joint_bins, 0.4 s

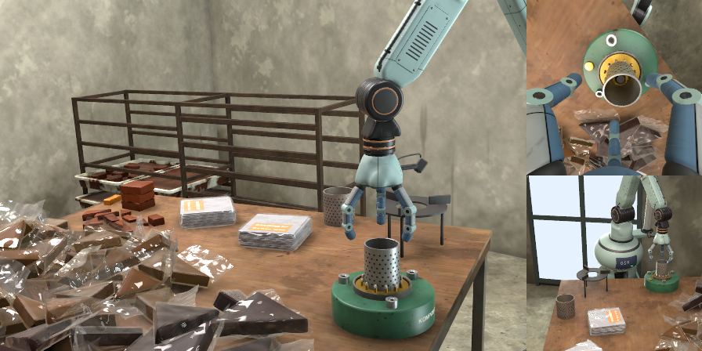R joints -14 9 126 -6 35 -69, 342 84 180, 0 -1 -100, 5 100 -1, 102, tips 0 -59 147, 51 29 147, -51 29 147. Torso joints 159. Base. Camera 337 1248 575, 19 -95 -24, -98 -18 -5

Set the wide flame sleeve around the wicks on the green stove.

176 125 118 128 140 75 187 128 129 128 128 128 128 128 128 128 128 128 128 128
